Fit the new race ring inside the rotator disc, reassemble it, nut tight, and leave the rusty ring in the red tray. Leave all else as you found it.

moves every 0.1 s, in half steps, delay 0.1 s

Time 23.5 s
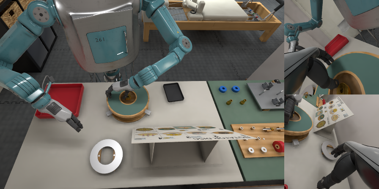C556 R430651313500600500585500447089t515495624i521599625m504599625e349618362 L476662355478598498597522508056t506485624i523414625m506414625e557624408

L511500486t503508500
L516500490t507505501
L518500496t509504501
L521500502t509505501
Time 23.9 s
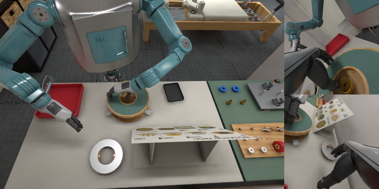C556 R430651313500600500585500447089t515495624i521599625m504599625e349618362 L478662352478597498597522507060t508489624i523414625m506414625e556624407

L521502510t509506501
L517502517t510506500
L510502521t510505500
L503502525t511503500
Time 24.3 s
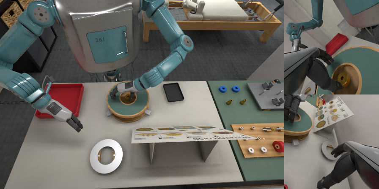C556 R430651313500600500585500447089t515495624i521599625m504599625e349618362 L482662353478597498597522507064t510493624i523414625m506414625e559624409

L494502525t511499501
L487502524t510495501
L480500520t507493501e504498504
L479500513t503490501
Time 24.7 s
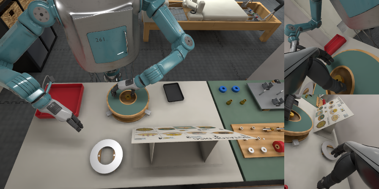C556 R430651313500600500585500447089t515495624i521599625m504599625e349618362 L482662357478598498597522507072t521501624i523414625m506414625e561624412

L479498504t499489500
L479500498t496491500
L482500493t494493500
L485500487t492495500
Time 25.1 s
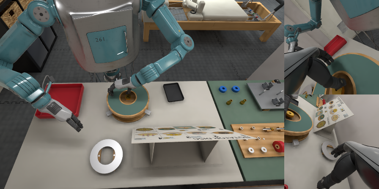C556 R430651313500600500585500447089t515495624i521599625m504599625e349618362 L478662358478598498597522508064t524493624i523414625m506414625e560624411

L490500482t491497500
L496500479t490499500
L503500477t490502499
L510500479t490505499
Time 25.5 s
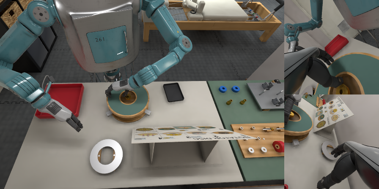C556 R430651313500600500585500447089t515495624i521599625m504599625e349618362 L476662355478597499597522508056t519485624i523414625m506414625e557624408

L516502482t492508499
L520502489t495510500
L523502495t498511500
L523502500t501511500
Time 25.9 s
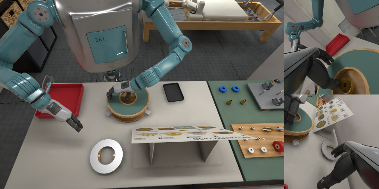C556 R430651313500600500585500447089t515495624i521599625m504599625e349618362 L478661352478597498597523507057t509486624i523414625m506414625e557624407

L520502509t503511500
L517502514t505510500
L513502519t507507501
L507502521t509503501
